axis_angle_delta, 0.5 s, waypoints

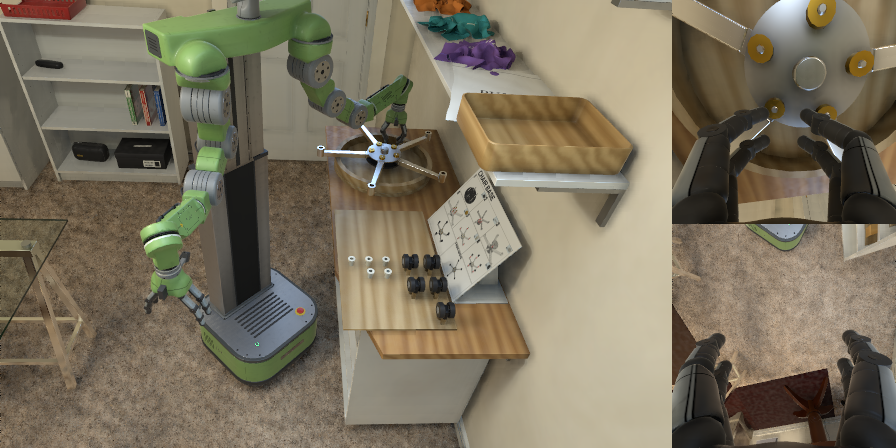R 326 -510 976, 0 0 -100, 86 52 0, 126, tips 18 -74 147, 18 74 147, -18 74 147, -18 -74 147. L 92 732 895, 0 -1 -100, -83 -55 1, 34, tips 18 25 147, 18 -25 147, -18 -24 147, -18 25 147. Base. Camera 1109 -855 1978, -48 59 -65, 73 68 7

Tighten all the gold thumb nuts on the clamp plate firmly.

right position: 0.0 0.0 0.0; rotation: 0.46 0.36 0.81 0.5
left position: 1.3 0.7 0.0; rotation: 0.21 0.01 -0.98 2.0; gripper: 3.3; thumb: 0.0 0.0 0.0; index: 0.0 0.0 0.0; middle: 0.0 0.0 0.0; ring: 0.0 0.0 0.0
base: -0.1 0.0 0.1
